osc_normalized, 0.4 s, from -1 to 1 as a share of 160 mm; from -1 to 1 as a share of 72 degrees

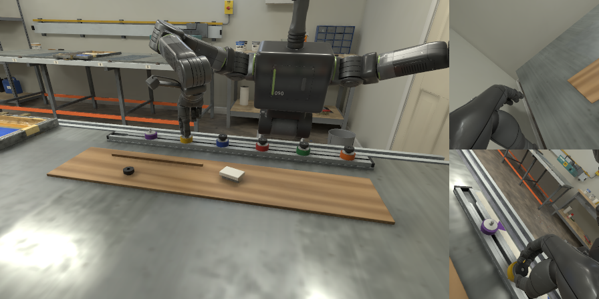R 473 -316 45, 0 0 -100, -90 -45 0, 18, tips 15 29 124, 24 62 125, 6 64 125, -10 43 56, -22 42 50. L 504 382 333, 0 0 -100, -100 0 0, 96, tips 15 12 123, 21 -106 124, 4 -106 125, -13 -107 122, -28 -104 102. Base. Camera 1186 -51 337, -89 -17 -42, -20 98 2

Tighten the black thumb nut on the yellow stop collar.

[0.000, 0.000, 0.000, 0.000, 0.001, 0.076, 0.53, -0.006, -0.081, 0.018, 0.006, 0.037, 0.009, 0.002, 0.049, 0.016, 0.000, 0.000, 0.000, 0.000, 0.000, 0.000, 0.000, 0.000, 0.000, 0.000, 0.000, 0.000, -1.00, 0.000, 0.000, 0.000, 0.000, 0.000, 0.000, 0.000, 0.000, 0.000, 0.000, 0.000, 0.000, 0.000, 0.000, 0.000, 0.000, 0.000, 0.000]
